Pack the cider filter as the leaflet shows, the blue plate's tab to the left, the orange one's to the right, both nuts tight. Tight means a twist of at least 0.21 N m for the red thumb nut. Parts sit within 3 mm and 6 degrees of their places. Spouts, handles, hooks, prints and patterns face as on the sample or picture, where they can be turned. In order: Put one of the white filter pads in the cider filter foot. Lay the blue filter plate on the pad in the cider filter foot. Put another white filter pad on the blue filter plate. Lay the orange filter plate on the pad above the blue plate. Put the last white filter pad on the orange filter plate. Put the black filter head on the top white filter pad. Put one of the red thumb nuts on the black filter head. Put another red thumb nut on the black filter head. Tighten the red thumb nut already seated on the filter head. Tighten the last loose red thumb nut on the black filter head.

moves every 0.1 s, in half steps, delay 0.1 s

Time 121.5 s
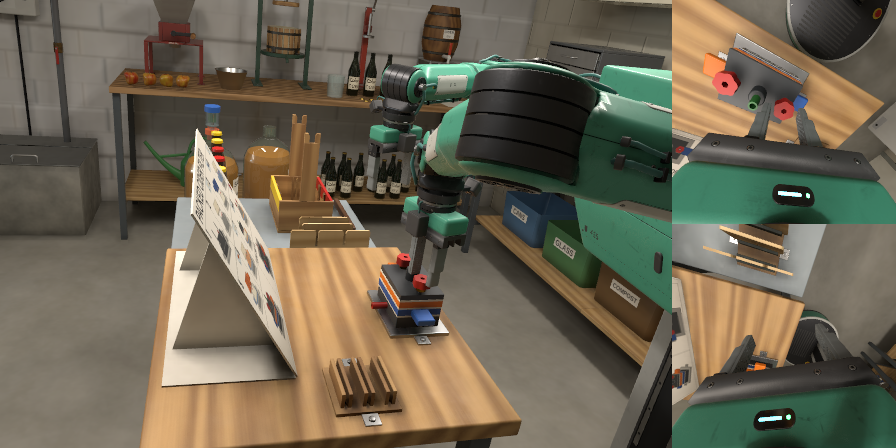C524 R539597524500600500580500560090e605543589 L549612448500600500557500418038e544526361

L501498498499388502500e501488508
L501498498499390502500
L503498500500390503500e502484507
L504498498500390503500
L502498497500388503500e502486507
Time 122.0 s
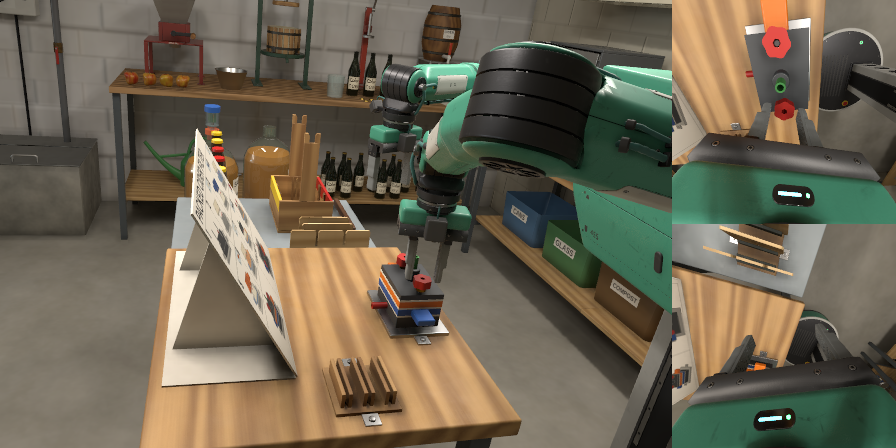C524 R539597524500600500580500560090e605543589 L549611448500600500600500504038e544522362

L503498500502388501500
L503498500502390501500e503486510
L501498498499390502500
L501498498499390502500e504480511
L503498500500390503500
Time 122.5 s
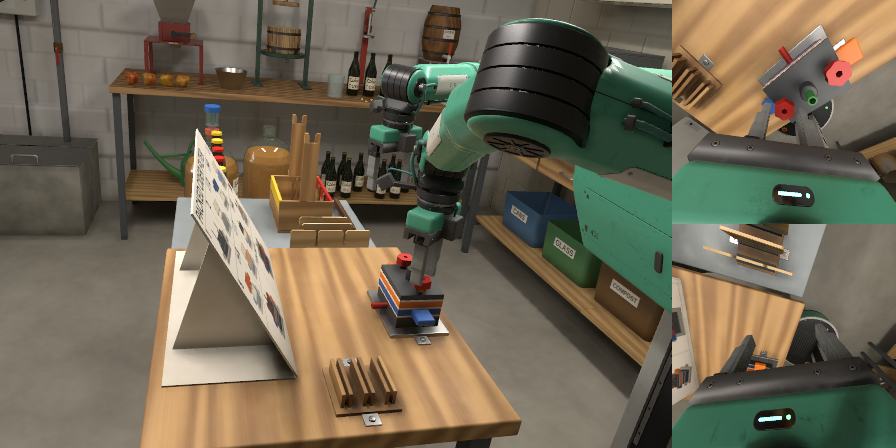C524 R539597524500600500580500560090e605542589 L549611448500600499551501586038e545518364

L502498497500390503500e506478509
L502500497502390501500
L501498498500390503500e506478512
L503500500500394503500
L503510500500418503500
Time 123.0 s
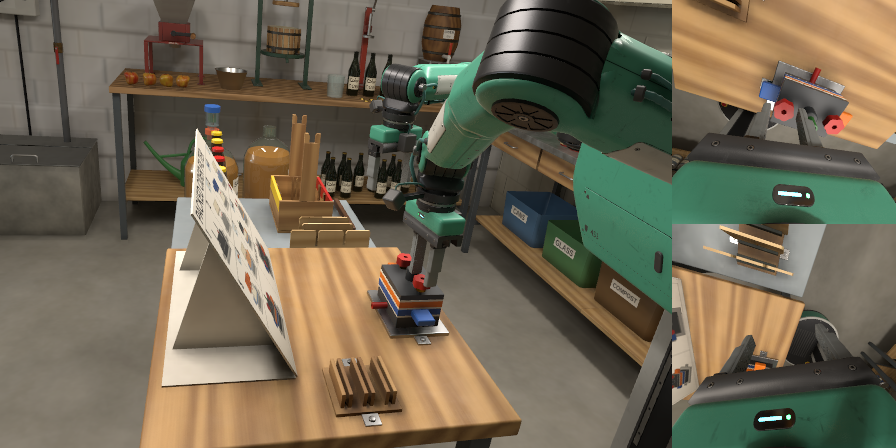C524 R539597524500600500580500560090e605543589 L549611448500600499455501589038e547512367

L501520498502446501500
L502516497500472500500e500502510
L502506497
hold
L503498500502502501462
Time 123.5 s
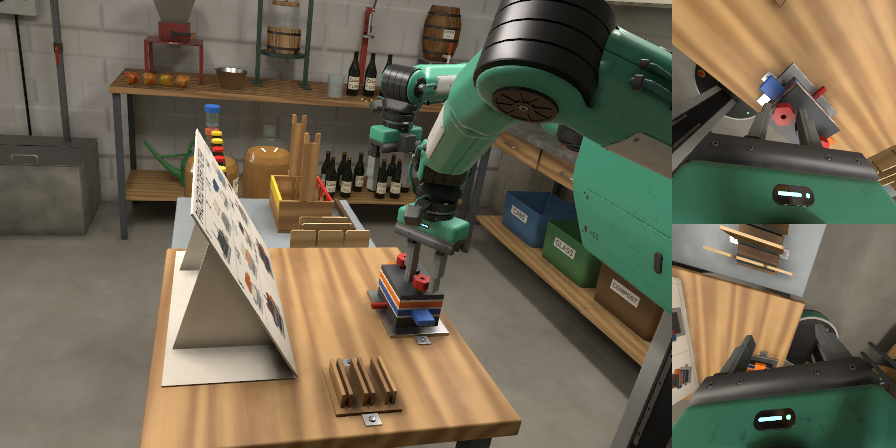C524 R539597524500600500580500560090e605543589 L549615448501600499427501568038e547511369

hold
L502498497500500500500
L501498498
L501498498500506500500
L501498498500540500500
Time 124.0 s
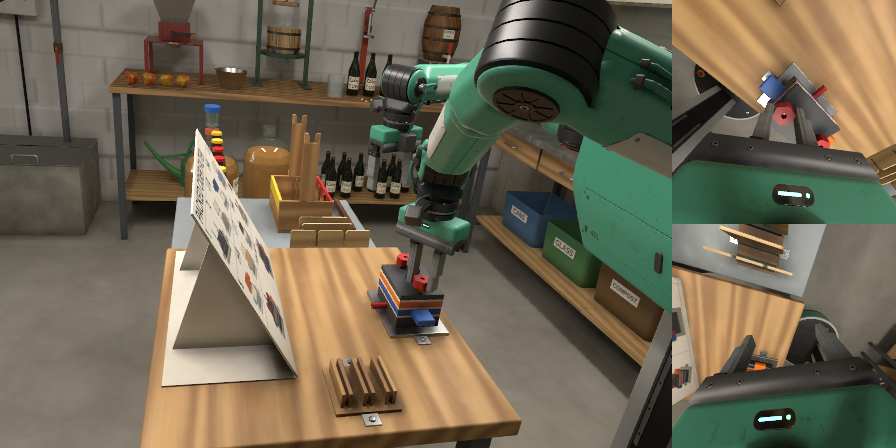C524 R539597524500600500580500560090e605543589 L549615448500600500427500568030e547511369

L501498498500578500500
L501498498500600497500e493522490
L501498498500608497500
L501498498500610497500
L502498497500610497500e494522491
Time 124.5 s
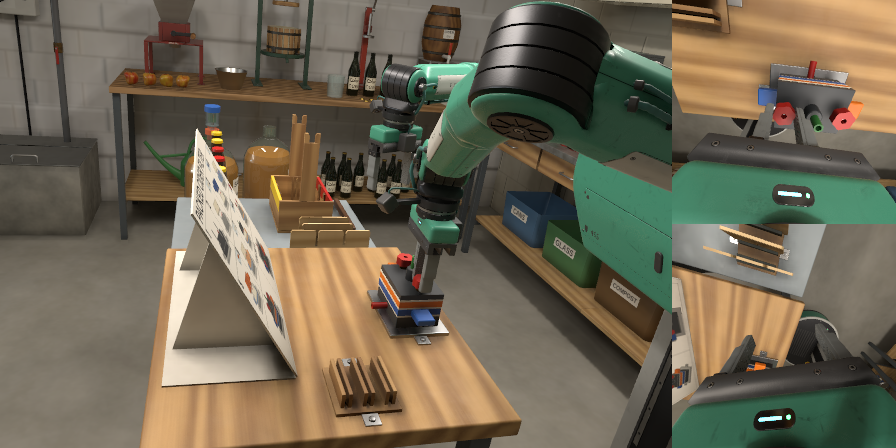C524 R539597524500600500580500560090e605543589 L549615448500600500496500600030e546515367

L502498497498610496500
L502498497497612498500e495518496
L502498497498612499500
L502498497498610499500e497516498
L502498497498610499500
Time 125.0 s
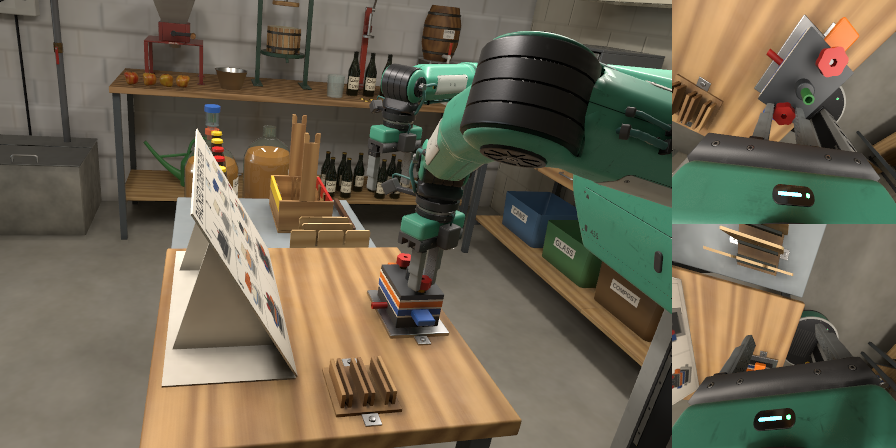C524 R539597524500600500580500560090e605543589 L549615448500600500582500557030e545521364

L502498497497610498500e497514498
L502498497497612498500
L502498497498612496500e497512500
L502498497500612497500
L502498497500610497500
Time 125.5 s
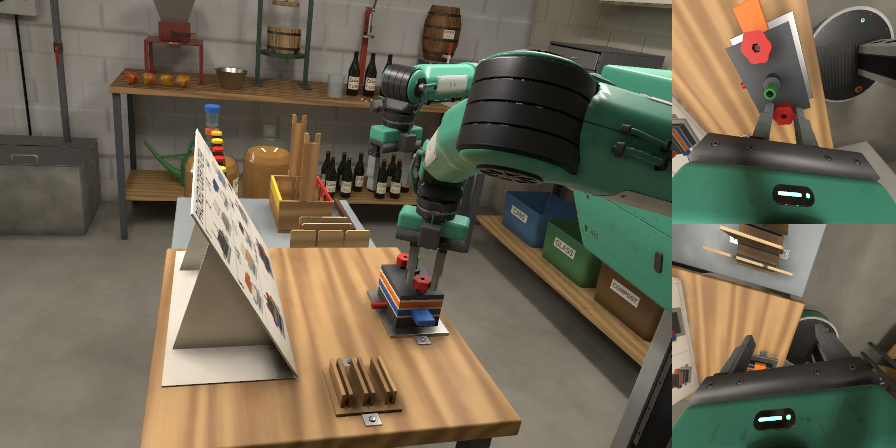C524 R539597524500600500580500560090e605543589 L549615448500600500592500461030e544524363

L502498497498612496500e497516500
L502498497498610496500
L502498497498610496500e499508502
L502498497497612498500
L502498497497612498500
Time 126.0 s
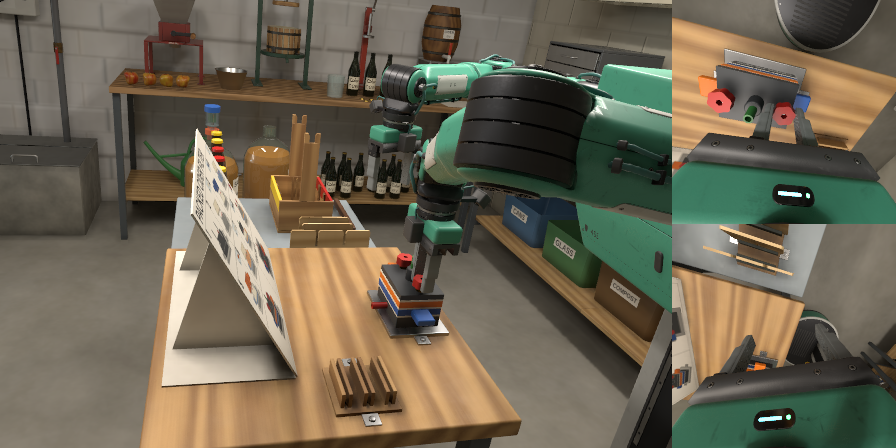C524 R539597524500600500580500560090e605542589 L549615448500600501516501401030e543527361

L502498497497612498500e499508502
L501498498497612498500
L501498498498610499500e499506504
L501498498498606499500
L501498498498596499500
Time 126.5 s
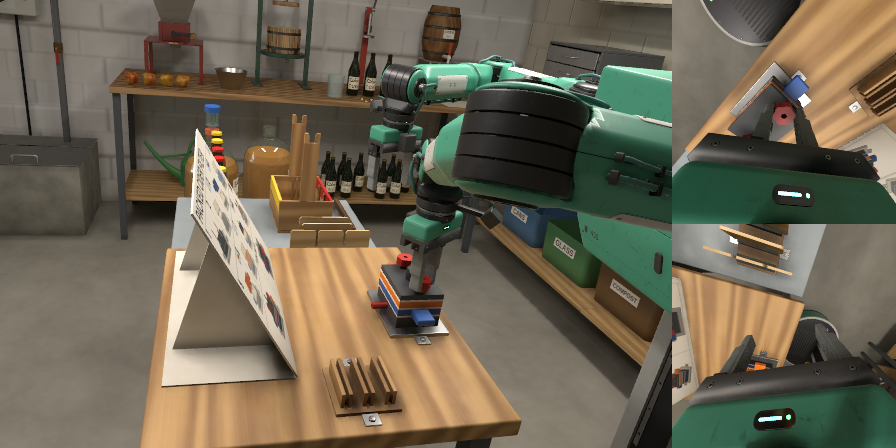C524 R539597524500600500580500560090e605543589 L549615448500600500426500433030e543530361

L501496498498560499500e499502504
L501496498498522499500
hold
hold
L501496498500500500510
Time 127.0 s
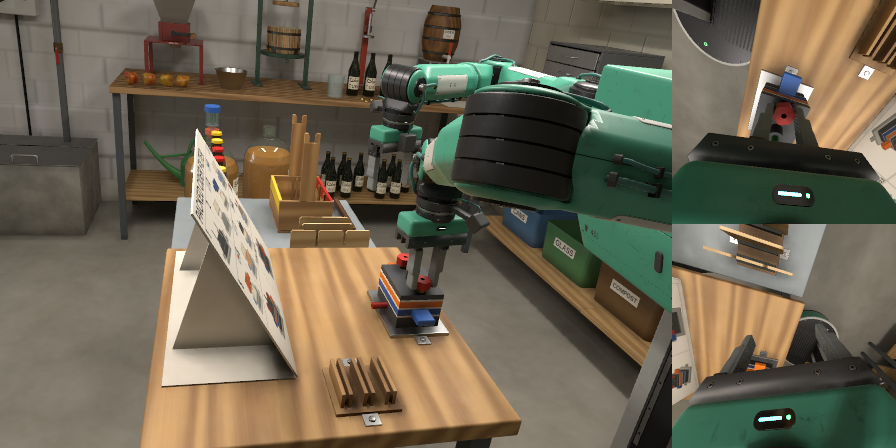C524 R539597524500600500580500560090e605543589 L549615448500600500407500464030e543530361

L501496498500500500508
hold
L504500498
L504498498500496500500
L504488498500482500500
L503478500500464500500
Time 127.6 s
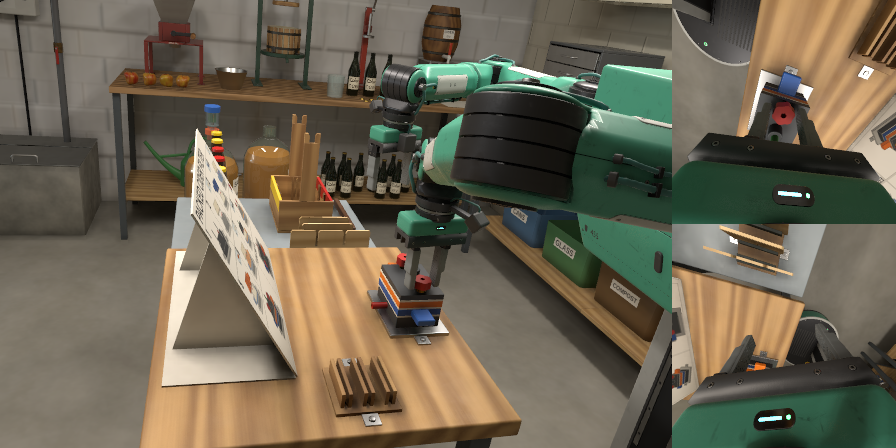C524 R539597524500600500580500560090e605543589 L549615448500600500407500463038e543530361

L503482500500432500500e502486504
L501492498499404502500e502484504
L501498498500390503500e501492506
L504498498500386503500
L502498497500388503500e501492506
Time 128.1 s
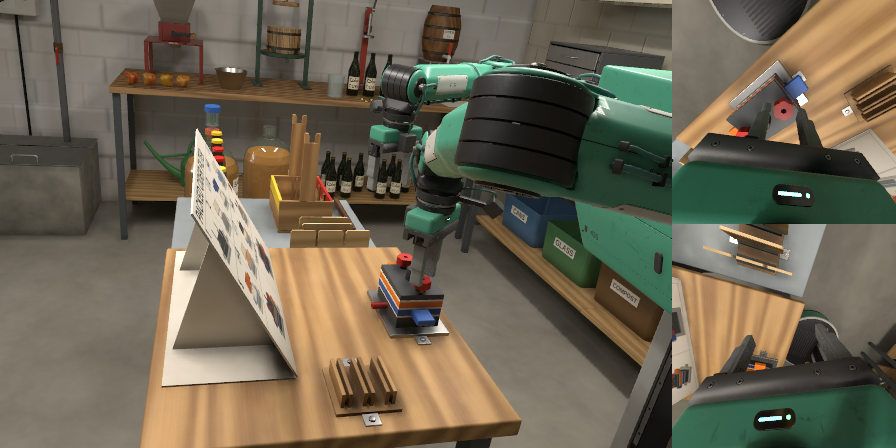C524 R539597524500600500580500560090e605543589 L549612448500600500450500414038e543527361

L502498497500386503500
L501498498500386503500e502486507
L503498500499388502500
L503498500500386500500e503484510
L501498498500388503500
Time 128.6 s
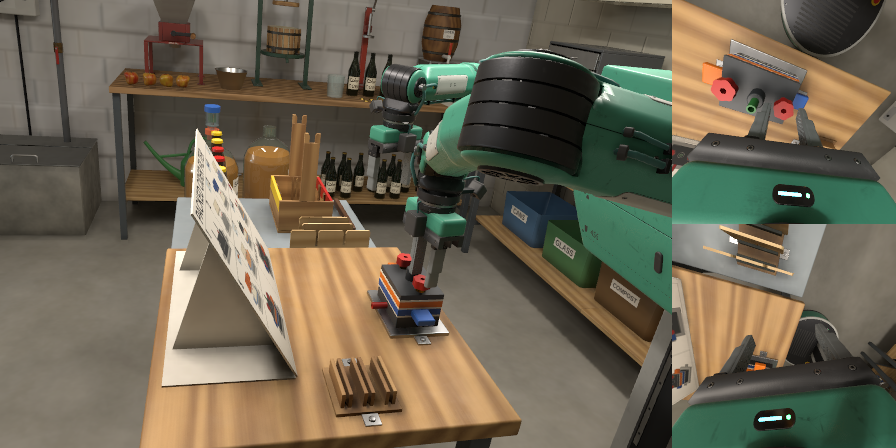C524 R539597524500600500580500560090e605543589 L549612448500600499548499412038e544524362

L502498497500388503500
L504498498500386503500e502488507
L501498498500386503500
L501498498500386503500e503486510
L503498500502386501500e504482511
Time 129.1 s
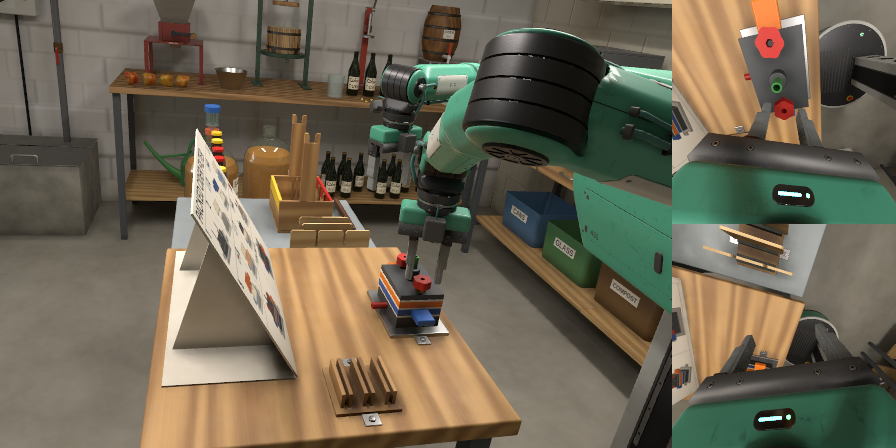C524 R539597524500600500580500560090e605543589 L549612448500600500600500495038e545519363

L503498500502386501500
L501498498499386502500
L502498497499386502500e505480514
L502498497500388503500
L501498498500388503500e506478515
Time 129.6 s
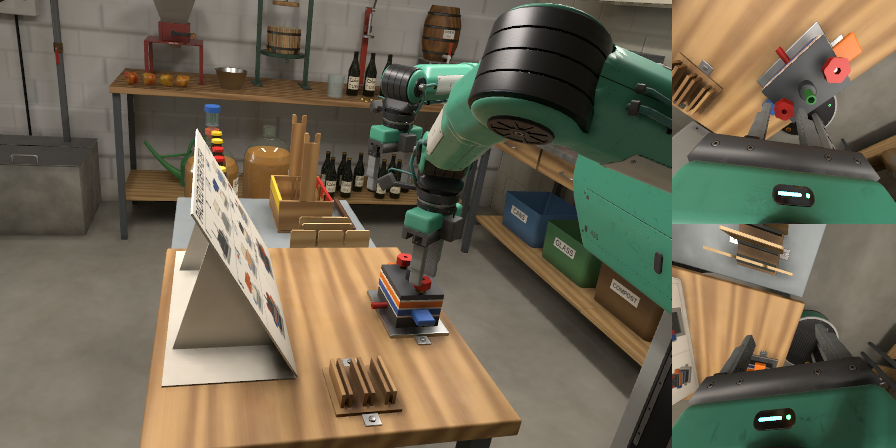C524 R539597524500600500580500560090e605543589 L549612448501600499555501583038e546514366

L503500500502388501500
L503498500500388503500e508474516
L504498498500388503500
L502500497500392503500e511472518
L501510498502414501500
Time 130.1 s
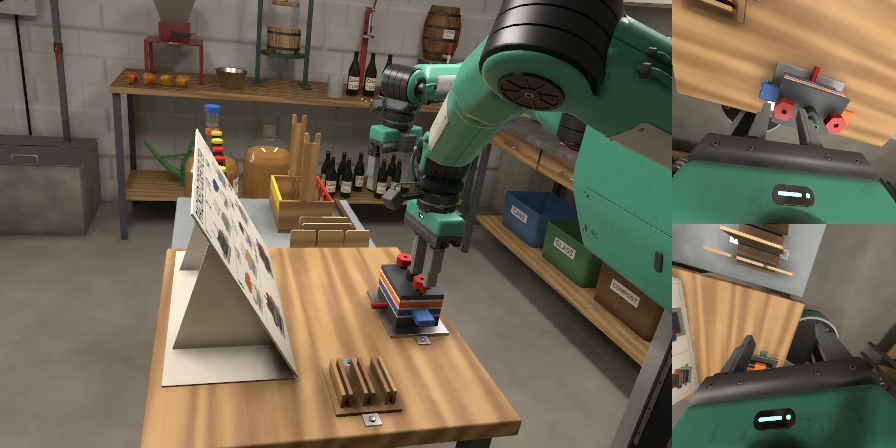C524 R539597524500600500580500560090e605542589 L549612448500600499458501591038e548508370

L501520498502446501500
L502516497502474501500
L502506497
hold
L503498500500500500462
